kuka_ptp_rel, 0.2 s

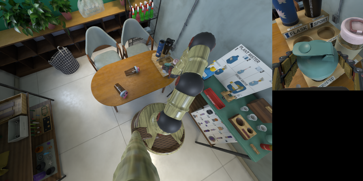R joints 29 48 21 105 -19 -46 2, 656 -274 129, 76 -16 -63, -20 -98 0, 93. Torso joints 213. Camera 34 181 1059, 36 -4 -93, -11 -99 0

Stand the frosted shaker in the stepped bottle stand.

GRIP(106.1)
